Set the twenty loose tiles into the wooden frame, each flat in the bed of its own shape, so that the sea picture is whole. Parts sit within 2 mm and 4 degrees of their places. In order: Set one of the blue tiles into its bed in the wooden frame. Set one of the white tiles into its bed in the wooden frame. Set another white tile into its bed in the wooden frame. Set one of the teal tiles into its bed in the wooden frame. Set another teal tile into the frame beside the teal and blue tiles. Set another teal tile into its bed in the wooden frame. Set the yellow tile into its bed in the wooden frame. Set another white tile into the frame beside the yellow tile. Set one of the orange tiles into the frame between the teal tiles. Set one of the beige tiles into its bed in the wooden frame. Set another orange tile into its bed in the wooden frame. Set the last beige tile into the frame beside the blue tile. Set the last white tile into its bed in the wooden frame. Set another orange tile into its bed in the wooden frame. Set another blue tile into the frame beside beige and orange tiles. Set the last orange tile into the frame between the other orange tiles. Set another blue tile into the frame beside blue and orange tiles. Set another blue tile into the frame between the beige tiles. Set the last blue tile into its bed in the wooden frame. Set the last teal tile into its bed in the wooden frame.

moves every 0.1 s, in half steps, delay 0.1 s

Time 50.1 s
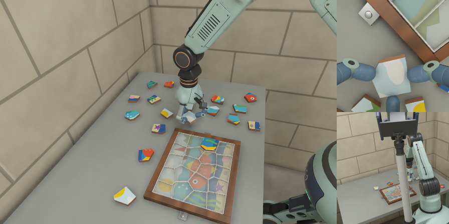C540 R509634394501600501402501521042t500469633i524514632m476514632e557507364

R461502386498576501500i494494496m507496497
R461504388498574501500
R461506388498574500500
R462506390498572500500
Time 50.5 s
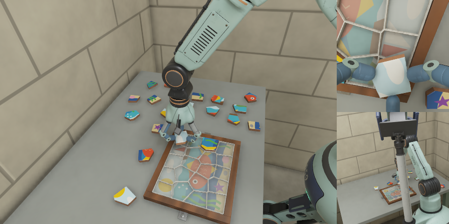C540 R500635369502600500429501570042t500468633i524513632m477514632e553506352

R472504419500554502500
R483504451500534502500
R492502480498516500500
hold
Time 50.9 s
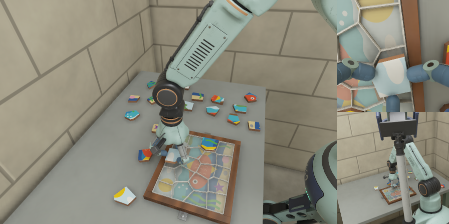C540 R496636357501600500452501588042t500468633i524513632m477514632e550507346

R500500500
R500500500500500502500
hold
hold
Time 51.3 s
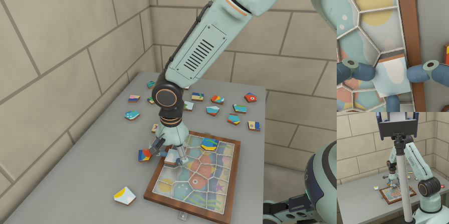C540 R496636357501600499452501588042t500468633i524513632m477514632e550507346

R501506502500502500500
R501512502500504500500
R500516500
R500516500
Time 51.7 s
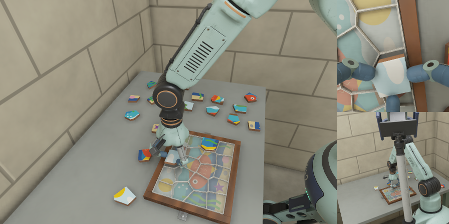C540 R496638357501600499453501589042t500468633i524513632m477514632e549508347

R500514500
R500512500
R500508500
R500506500t500504499i495496498m504497498
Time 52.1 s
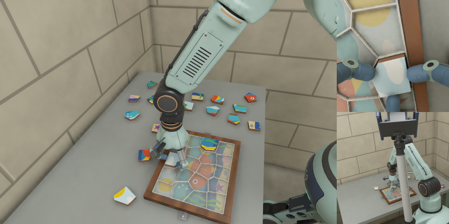C540 R496641357501600499453501588042t500468633i524513632m477514632e548510347

Rt500501499i498499499m501499499
Rt500499501i501501500m499501500
Rt500496504i503502500m497502500
hold
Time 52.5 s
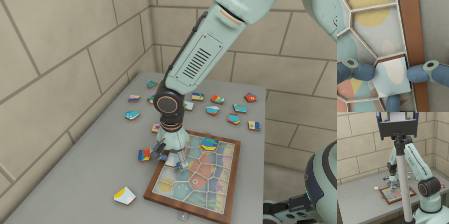C540 R496641357501600499453501588044t500467634i525514632m476514632e548510347

Rt500499501i505502502m496502502
Rt500502498i503502502m496502502
Rt500502498
hold
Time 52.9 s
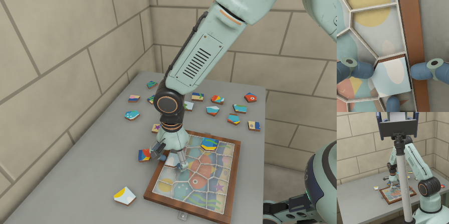C540 R496641357501600499453501588051t500467634i529516634m471517634e548510347

hold
R500492500
R501484502502502500500t500499502i501501502m499501502
R504480517500506500500
R508480537500512500500t500499501i501501501
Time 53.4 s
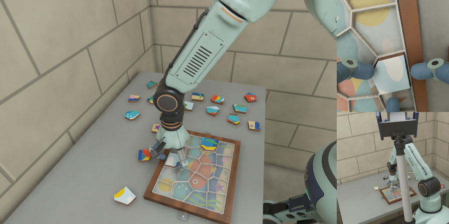C540 R496640357500600500454500589052t500466635i529516635m471517635e549509347

R516482572500522500500
R525488603500530500500
R526496615500534500500
R528500618500536500500
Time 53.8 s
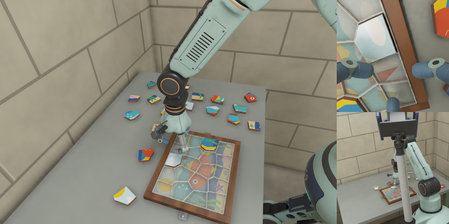C540 R499636371500600500468501595054t500465636i530517636m470518636e552507353

R528500618502536500500
R528500618502534500500
R528504618500534498500
R526510617500536498500
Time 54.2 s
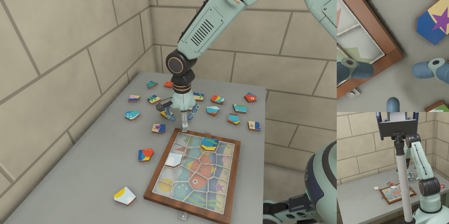C540 R506636400500600499497501600054t500465636i530517636m470518636e556511369

R526512615502536500500
R526512609502532500500
R521510583502524500500
R512508552502516500500
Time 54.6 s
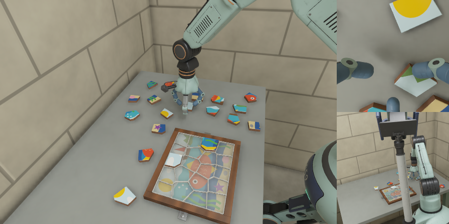C540 R511639424500600499523501597054t500465636i530517636m470518636e558518381

R505504524
hold
hold
hold
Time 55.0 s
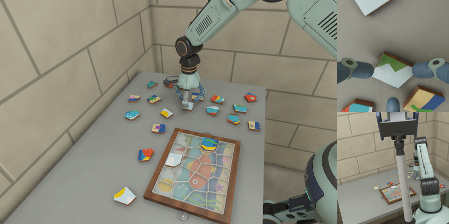C540 R512639429500600500527500596054t500465636i530517636m470518636e558519382

hold
R499508498
R499518498
R498522500500498500500
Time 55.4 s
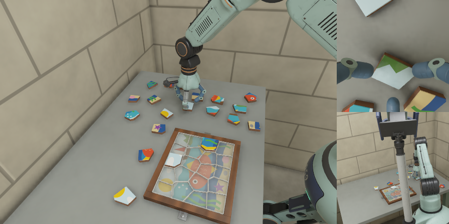C540 R512641429500600500527500596054t500465636i530517636m470518636e557520383

R498520500
R500516500
R500510500
hold
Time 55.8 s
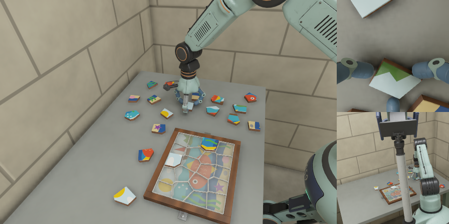C540 R512644429500600500526500596054t500465636i530517636m470518636e556522384

hold
Rt500504498i496498497m504497497
Rt500506497
Ri496498497
Rt500502499i497498499m503498499
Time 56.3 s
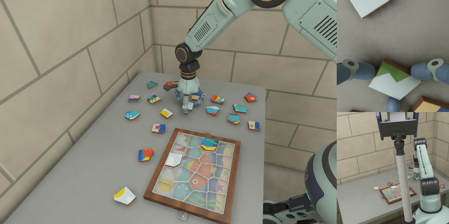C540 R512645429500600500526500596048t500469634i528516634m472516634e556522384

Rm503499499
Ri499500500m499501500
R500502500t500498501i497499498m503498498
Rt500501500i494497497m506497497
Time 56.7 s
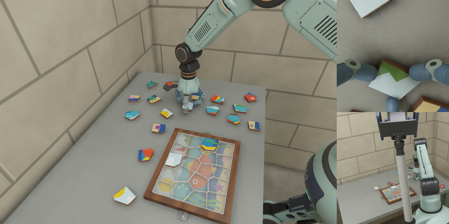C540 R512645429500600500526500596045t500470634i527515633m473515633e556523384

Rt500503499i492495496m509495495
Ri492496496m509496496
Rt500503499
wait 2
R500488500
R500472498500498500500i491498496
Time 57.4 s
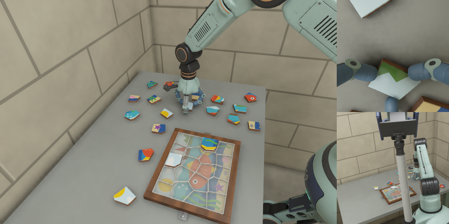C540 R512644429500600500526500596044t500471633i527513633m473513633e557522383

R499462494500490500500
R497460487500476498500
R494468474500454498500
R492478463500436500500m509498496
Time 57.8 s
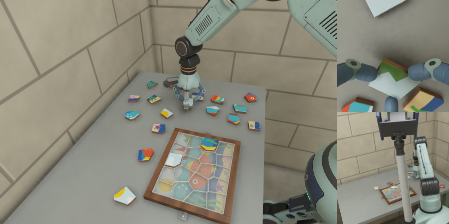C540 R512637427500600500513500599044t500471633i527513632m473513633e558517380

R493488459500428500500i491499496
R494496457500424500500
R493500459498426500500
R494500457499426498500
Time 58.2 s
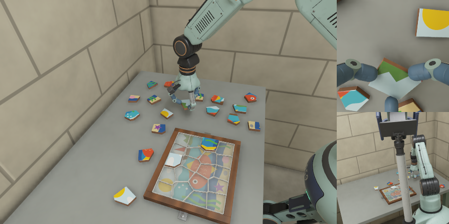C540 R510635418500600500459500591044t500471633i527513632m473513633e558513375

R492500457500424500500i490499496m510498496
R491500459500426500500
R494500457500424500500
R494500457500424500500
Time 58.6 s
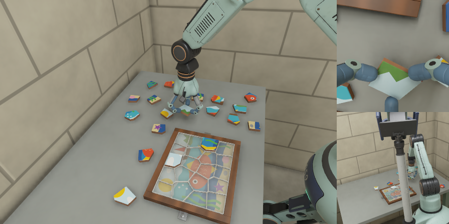C540 R509635408500600500416500555044t500471633i527514633m473513633e557510370

R493500459500426500500t500501499
R491498459498426500500
R493500459498426500500
R494500457500424500500
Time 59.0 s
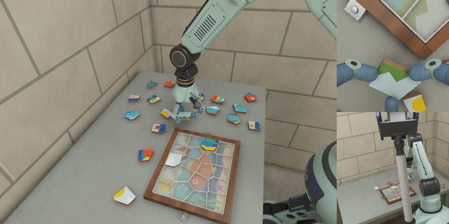C540 R507635400500600500400500508044t500471633i527514633m473513633e557509367

R494500457500426500500
R492500457500426500500t500501500
R491502459500424500500m510499496
R493504459500424500500
